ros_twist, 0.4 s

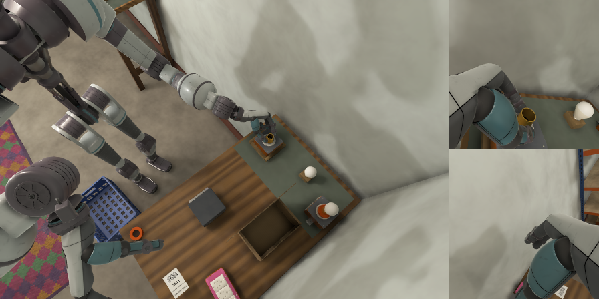R 661 -308 539, 76 19 -62, 7 -97 -21, 119, tips 21 -14 152, 30 130 154, 6 130 155. L 729 332 81, 75 -32 -58, -38 -92 1, 15, tips 21 -33 153, 23 -80 155, 9 -56 79. Base. Camera 779 -163 1083, -18 31 -93, 87 50 0

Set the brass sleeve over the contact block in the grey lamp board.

right_twist: {linear: {x: 0.000, y: 0.000, z: 0.000}, angular: {x: 0.00, y: 0.00, z: 0.00}}
right_gripper: {position: 0.119}
right_thumb: {thumb_x: 0.000, thumb_y: 0.000, thumb_z: 0.000}
right_index: {index_x: 0.000, index_y: 0.000, index_z: 0.000}
right_middle: {middle_x: 0.000, middle_y: 0.000, middle_z: 0.000}
left_twist: {linear: {x: -0.001, y: 0.000, z: 0.008}, angular: {x: 0.00, y: 0.00, z: -0.01}}
left_gripper: {position: 0.024}
left_thumb: {thumb_x: 0.001, thumb_y: 0.020, thumb_z: 0.000}
left_index: {index_x: -0.003, index_y: -0.021, index_z: 0.000}
left_middle: {middle_x: 0.000, middle_y: 0.002, middle_z: 0.009}
cmd_vel: {linear: {x: 0.000, y: 0.000}, angular: {z: 0.000}}
